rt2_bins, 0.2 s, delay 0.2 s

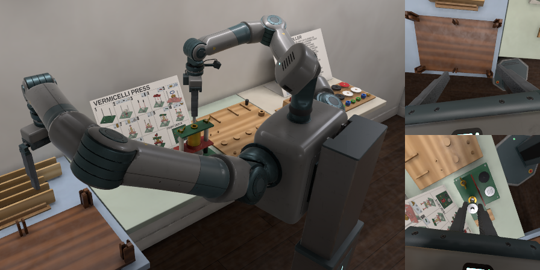R 548 -118 241, 0 0 -100, -68 73 0, 27. L 501 520 340, 0 0 -100, 0 -100 0, 128. Base. Camera -373 969 1080, 52 -65 -56, -77 -64 3

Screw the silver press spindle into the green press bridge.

0 128 128 126 128 128 128 226 128 128 128 128 128 128 0 128 128 128
